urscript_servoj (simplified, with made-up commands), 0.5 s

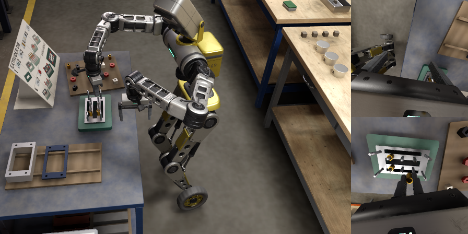R joints 96 15 -95 80 -84 88 -121, 482 -32 123, 0 -1 -100, 10 -99 1, 16. L joints 114 62 -101 122 104 -93 136, 360 242 180, 0 0 -100, 98 -21 0, 110. Torso joints 407. Base. Camera 646 1340 1320, -28 -65 -71, -94 34 6
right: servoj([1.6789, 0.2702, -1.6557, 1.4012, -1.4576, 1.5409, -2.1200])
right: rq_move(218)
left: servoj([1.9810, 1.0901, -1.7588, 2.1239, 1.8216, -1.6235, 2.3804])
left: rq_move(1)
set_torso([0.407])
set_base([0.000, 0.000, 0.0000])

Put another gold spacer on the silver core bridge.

right: servoj([1.6436, 0.1948, -1.6702, 1.3478, -1.4868, 1.5049, -2.0983])
right: rq_move(255)
left: servoj([1.9808, 1.0910, -1.7586, 2.1239, 1.8220, -1.6230, 2.3796])
